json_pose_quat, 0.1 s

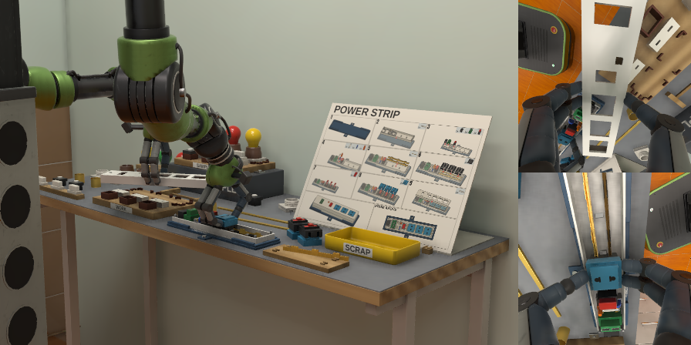R 496 -157 26, 0 0 -100, -94 35 0, 38, tips 0 -27 129, 12 27 131, -12 28 130. L 565 52 107, -1 0 -100, 99 16 -1, 51, tips 0 33 145, 12 -35 146, -12 -35 146. Base. Camera -957 -877 444, 90 40 -18, 40 -92 0
{"right": {"position": [0.496, -0.157, 0.026], "rotation": [0.002, 0.569, -0.823, 0.000], "gripper": 0.038, "thumb": [0.000, -0.027, 0.129], "index": [0.012, 0.027, 0.131], "middle": [-0.012, 0.028, 0.130]}, "left": {"position": [0.565, 0.052, 0.107], "rotation": [0.002, -0.647, -0.763, 0.003], "gripper": 0.051, "thumb": [0.000, 0.033, 0.145], "index": [0.012, -0.035, 0.146], "middle": [-0.012, -0.035, 0.146]}, "base": [0.000, 0.000, 0.000]}

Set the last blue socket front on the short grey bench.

{"right": {"gripper": 0.022, "thumb": [0.000, -0.022, 0.127], "index": [0.012, 0.023, 0.129], "middle": [-0.012, 0.023, 0.129]}, "left": {"gripper": 0.037, "thumb": [0.000, 0.001, 0.134], "index": [0.012, -0.005, 0.136], "middle": [-0.012, -0.006, 0.137]}}
